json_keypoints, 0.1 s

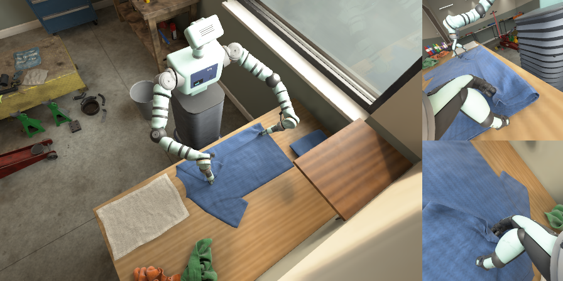R 560 -255 28, -33 0 -94, 94 0 -33, 56, tips 13 6 104, 18 75 105, 3 74 106. L 493 251 30, -41 0 -91, 0 100 0, 53, tips 13 -6 104, 18 -73 105, 3 -72 105. Base. Camera 950 -518 1342, -40 28 -88, 53 85 3
{"right": {"points": [599.1, -254.6, 141.6, 523.9, -254.6, 40.8, 595.3, -254.8, 15.8], "thumb": [12.7, 6.4, 104.3], "index": [17.8, 75.3, 105.2], "middle": [3.5, 74.2, 105.8]}, "left": {"points": [542.0, 251.1, 139.6, 492.6, 287.9, 30.3, 492.7, 214.5, 30.2], "thumb": [12.6, -6.5, 104.4], "index": [18.1, -72.7, 105.2], "middle": [3.4, -72.2, 105.3]}, "base": [0.0, 0.0, 0.000]}

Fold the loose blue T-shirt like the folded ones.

{"right": {"points": [611.6, -255.2, 150.7, 539.6, -255.1, 47.6, 611.2, -255.3, 24.9], "thumb": [12.7, 6.0, 104.3], "index": [17.8, 73.2, 105.2], "middle": [3.5, 74.2, 105.5]}, "left": {"points": [543.8, 250.6, 152.6, 500.6, 287.6, 40.8, 500.6, 213.9, 40.6], "thumb": [12.8, -6.0, 104.4], "index": [18.1, -73.0, 105.2], "middle": [3.4, -72.5, 105.3]}, "base": [0.2, 0.0, 0.000]}
